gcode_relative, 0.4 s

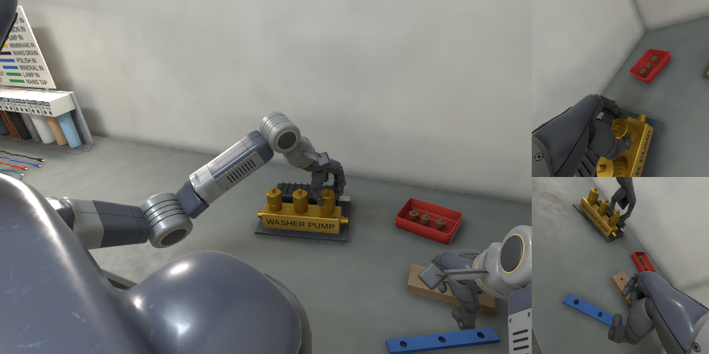R 448 -339 96, 0 0 -100, 84 54 0, 22, tips 17 21 107, 17 72 108, 6 44 74, -10 40 66, -21 39 59. L 638 -38 105, 0 1 -100, -92 38 0, 30, tips 16 -25 124, 24 -70 125, 5 -69 125, -10 -40 60, -21 -40 54. Base. Camera -1 -334 594, 69 51 -51, 54 -84 -11

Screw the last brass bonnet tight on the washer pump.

T1 G91 G1 X0.0 Y0.0 Z0.0 A0.0 B0.0 C0.0 S21.4
T2 G91 G1 X0.1 Y0.0 Z-0.6 A-0.2 B0.2 C-43.6 S15.8
T2 M100 (thumb) -0.9 11.4 3.8
T2 M100 (index) 0.8 -6.0 1.6
T2 M100 (middle) 0.4 -5.4 1.7
T2 M100 (ring) 0.1 -1.1 -2.7
T2 M100 (little) -0.6 -1.0 -2.4
